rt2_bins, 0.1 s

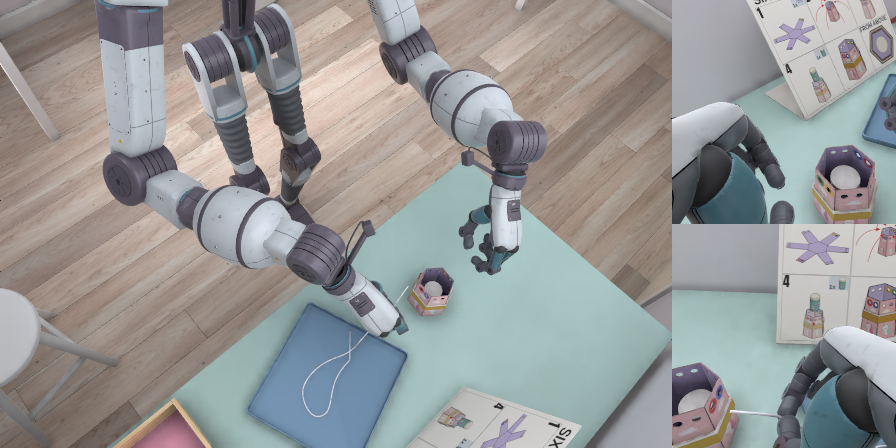R 691 -130 871, 3 47 -88, 99 -15 -5, 0, tips 24 50 133, 29 64 135, 9 56 79. L 703 68 916, -10 -33 -94, -96 27 1, 6, tips 24 -40 133, 26 -77 135, 8 -54 93. Base. Camera 880 -490 1932, -34 32 -88, 60 80 6

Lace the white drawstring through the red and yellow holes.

0 130 130 124 121 127 120 255 128 128 128 128 128 128 128 128 128 128 128 128 128 128 128 244 128 128 128 128 128 128 128 128 128 128 128 128
